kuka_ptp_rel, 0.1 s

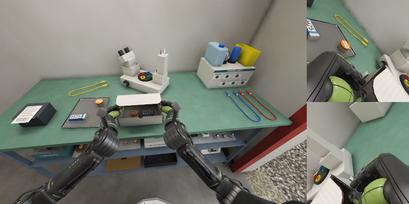R joints 16 15 -37 126 -30 -75 134, 518 -91 120, 82 52 -22, 50 -85 -16, 3, tips 16 35 124, 21 53 125, 4 53 125, -13 58 121, -27 56 109. L joints 24 28 -46 126 -24 -80 145, 520 115 111, 82 -51 -26, -49 -86 14, 4, tips 14 -34 124, 21 -54 126, 4 -52 124, -12 -58 121, -21 -51 108. Torso joints 321. Base. Camera 103 -8 516, 73 -8 -67, -10 -99 0

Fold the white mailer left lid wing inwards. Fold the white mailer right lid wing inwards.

R: GRIP(0.0)
L: PTP_REL {A1 -0.07, A2 0.18, A3 0.13, A4 0.21, A5 0.13, A6 -0.03, A7 -0.04}
L: GRIP(0.0)
L: SET_thumb({thumb_x -2.0, thumb_y 5.0, thumb_z 1.0})
L: SET_index({index_x 0.7, index_y -4.0, index_z 1.0})
L: SET_middle({middle_x 0.0, middle_y -1.0, middle_z 0.0})
L: SET_little({little_x 4.8, little_y 1.7, little_z -1.3})
